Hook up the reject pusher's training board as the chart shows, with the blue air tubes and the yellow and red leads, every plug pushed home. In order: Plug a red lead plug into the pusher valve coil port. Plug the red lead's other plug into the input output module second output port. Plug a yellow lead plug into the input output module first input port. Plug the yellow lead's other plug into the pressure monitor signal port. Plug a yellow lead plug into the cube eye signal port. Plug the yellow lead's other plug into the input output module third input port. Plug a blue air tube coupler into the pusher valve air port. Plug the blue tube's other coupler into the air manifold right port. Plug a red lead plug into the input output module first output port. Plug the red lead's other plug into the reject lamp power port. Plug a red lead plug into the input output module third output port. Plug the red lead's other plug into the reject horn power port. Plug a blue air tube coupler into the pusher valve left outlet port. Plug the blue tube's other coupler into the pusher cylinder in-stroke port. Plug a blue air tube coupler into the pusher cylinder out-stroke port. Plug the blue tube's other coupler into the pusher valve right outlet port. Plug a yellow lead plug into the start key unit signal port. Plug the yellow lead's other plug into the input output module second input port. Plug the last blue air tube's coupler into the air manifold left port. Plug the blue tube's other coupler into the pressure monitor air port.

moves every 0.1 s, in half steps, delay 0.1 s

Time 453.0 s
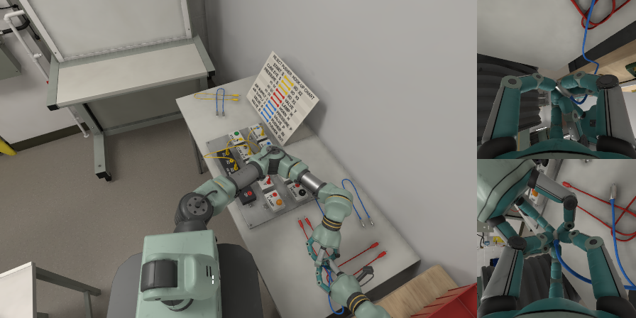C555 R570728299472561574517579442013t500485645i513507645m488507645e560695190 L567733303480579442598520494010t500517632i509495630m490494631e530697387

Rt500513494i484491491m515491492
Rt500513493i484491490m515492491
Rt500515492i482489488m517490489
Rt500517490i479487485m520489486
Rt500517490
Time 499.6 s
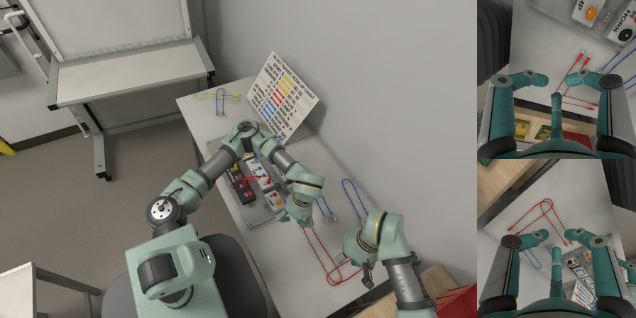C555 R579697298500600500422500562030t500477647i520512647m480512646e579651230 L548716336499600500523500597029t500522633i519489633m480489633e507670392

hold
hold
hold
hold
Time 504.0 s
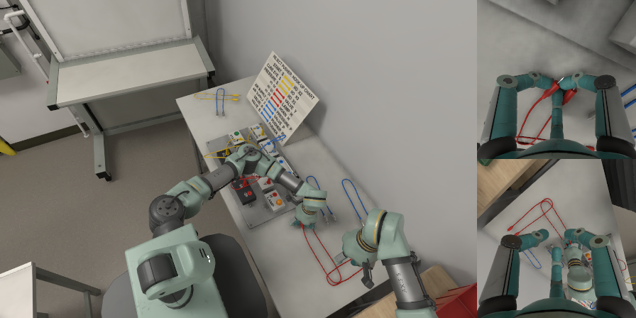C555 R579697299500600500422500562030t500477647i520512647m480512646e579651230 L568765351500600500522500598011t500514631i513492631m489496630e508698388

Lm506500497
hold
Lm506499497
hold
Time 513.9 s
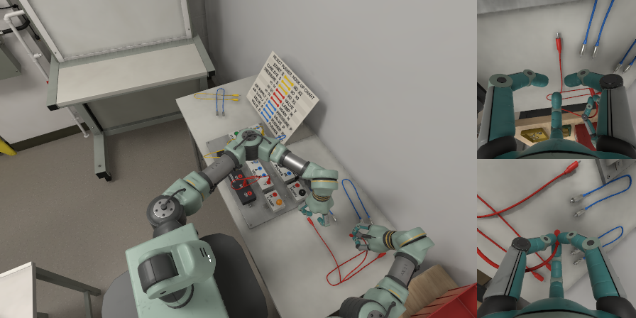C555 R613742328475590536562487577003t500491644i509505645m492505644e575688258 L575732345510599492571498571028t500522632i519489632m481489632e509679390

R518516501484508476500 L514478487515560514500
R513510502487508482500i483492489m516495490 L510482490510546510500
R506506501 L507488493507532507500
R500502500495504493500t500509495i486492492m513492492 L503492495505518503500
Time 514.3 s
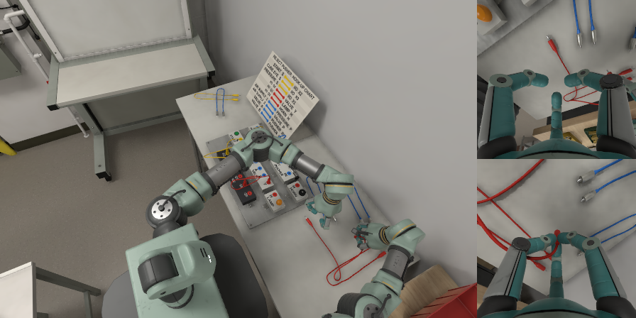C555 R617746329488595527564486575003t500491644i509505645m492505644e574687261 L577728343501600499590499543028t500522632i519489632m481489632e516670383

R497500496t500505497i491495495m508495495
Rt500501500i496498499m503498499
hold
Ri495498498
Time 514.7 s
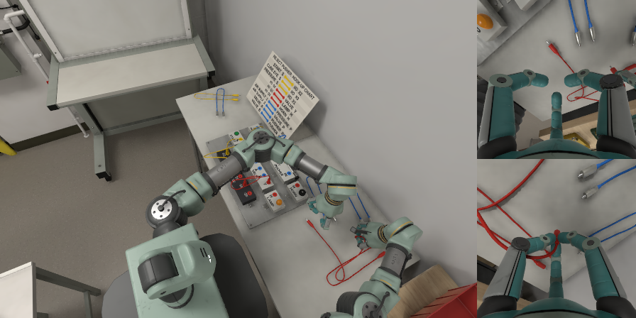C555 R617746329491596526565486575005t500490645i510505646m491504645e574687262 L578728343500600500593500538028t500522632i519489632m481489632e517669381

Rt500504499m505498498
Ri494497497
Rt500504498
Rt500505498i493496497m506497497 L494508503500496500500
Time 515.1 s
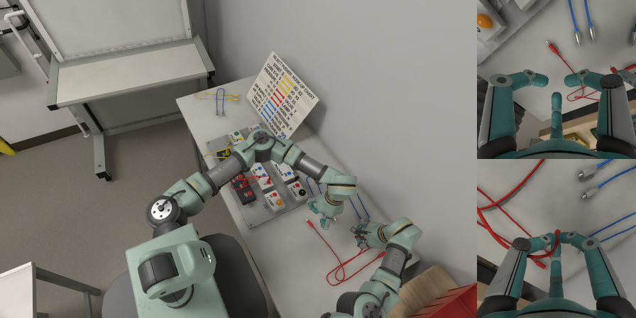C555 R617746329491596526565486575005t500490646i510506646m490504645e574687262 L578728343500600500593500538028t500522632i519489632m481489632e518669381

Rt500506497i492496496m508497496 L493524505500492500500
Ri491495495m509496496 L488552514500482500500
Rm508497496 L487576518500476500500
Rt500504498i493496496m506497497 L484600525500472500500
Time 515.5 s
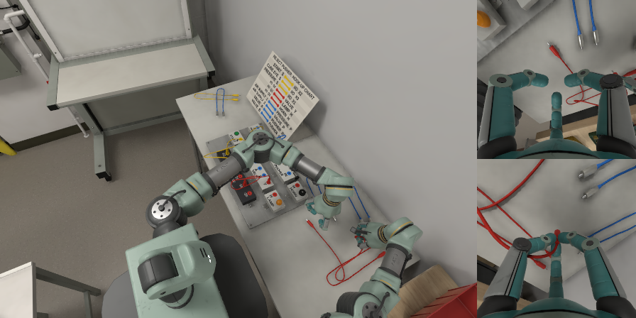C555 R617746329491596526565486575004t500491646i510506646m491504646e574687262 L577733345500600500590500543028t500522632i519489632m481489632e517671382

Ri494497497m505498497 L484612523500474500500
Rt500503499i495497498m504498498 L485612521500482500500
Rm504499498 L488604514
Ri496497498 L491586508
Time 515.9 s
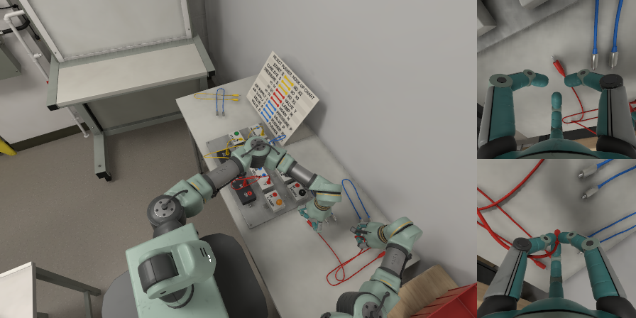C555 R617746329491596526565486575005t500491646i510506646m491504646e574687262 L575752349500600500584500555028t500522632i519489632m481489632e514683384

Rt500502499i496498498m503499499 L494572503
L496552501
Ri497498498m503499499 L498536498
Ri498498499m502500499
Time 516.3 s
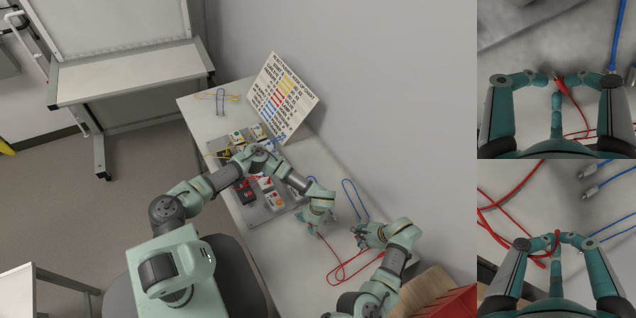C555 R617746329491596526565486575006t500490646i510506646m490505646e574687262 L574764350500600500583500555028t500522632i519489632m481489632e513692384

Rt500501499i498499499 L498506498
Rt500501500m501500500 Lt500501501i500500501m499499501
Ri498499499 Lt500495501i497502501m504502501
Rt500502499i497498498m503499499
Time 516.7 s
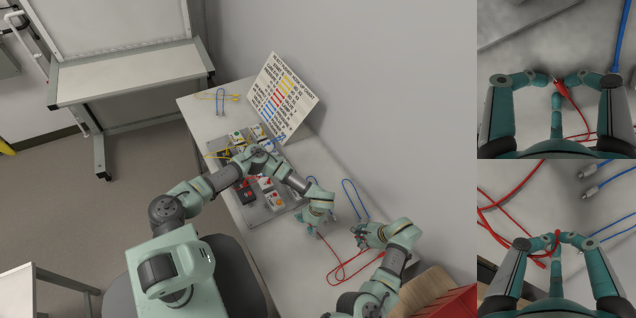C555 R617746329491596526565486575006t500490646i510506647m490505646e574687262 L574765349500600500583500555028t500522632i519489632m481489632e513693384

Rt500502499i497498499 Li496502500
Ri498499499m502500499 Lt500497500i496502500m504502500
Lt500497500i496502500m504502500
Rt500501499 Lt500502500i496502500m499500500
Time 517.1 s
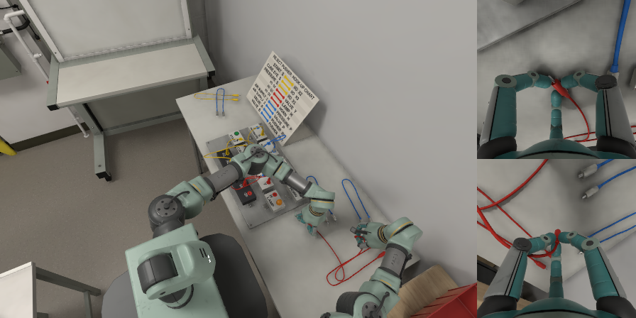C555 R617746329491596526565486575006t500490646i510506647m490505646e574687262 L574765349500600500583500555017t500516632i514491632m486491632e513693384

Rt500501500 Lt500500499i499501500m501501500
Ri499499500m501500500 Lt500497498i496503497m505503497
Lt500493497i493505495m509505495
Lt500492496i492505494m509505494
